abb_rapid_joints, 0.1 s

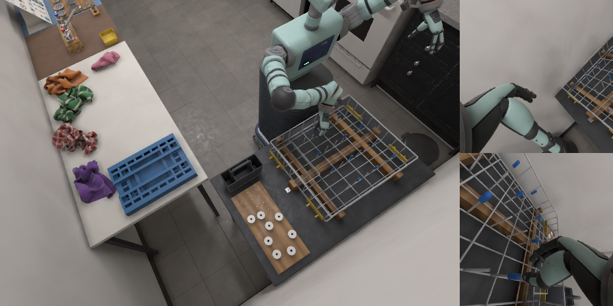R joints 106 57 -101 131 115 -124 162, 391 -207 1010, -17 -30 -94, 87 -50 0, 19, tips 13 23 104, 20 55 105, 6 55 105. L joints 140 69 -85 97 140 -110 94, 437 152 1366, 0 0 -100, -100 0 0, 81, tips 13 10 103, 18 -89 104, 3 -90 105. Torso joints 276. Base. Camera 773 -806 2101, -42 16 -89, 52 85 -10
T_ROB_R: MoveAbsJ [105.9,56.6,-101.1,131.2,114.8,-124.4,162.2], vmax, fine, tool0;
T_ROB_R: g_MoveTo 19.5;
T_ROB_R: Set_thumb [12.8,23.3,104.4];
T_ROB_R: Set_index [20.3,55.5,105.2];
T_ROB_R: Set_middle [5.7,55.4,105.2];
T_ROB_L: MoveAbsJ [140.0,69.3,-84.8,97.4,139.5,-110.2,94.0], vmax, fine, tool0;
T_ROB_L: g_MoveTo 80.6;
T_ROB_L: Set_thumb [12.7,10.3,103.3];
T_ROB_L: Set_index [17.8,-89.0,104.3];
T_ROB_L: Set_middle [3.4,-89.5,105.2];
Set_torso [276.4];
Set_base [0.0,0.0,0.0];

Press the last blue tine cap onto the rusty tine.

T_ROB_R: MoveAbsJ [105.6,56.1,-101.4,131.1,114.4,-124.3,162.6], vmax, fine, tool0;
T_ROB_R: g_MoveTo 19.4;
T_ROB_R: Set_thumb [13.0,23.1,104.5];
T_ROB_R: Set_middle [5.6,55.3,105.2];
Set_base [0.1,0.0,0.0];
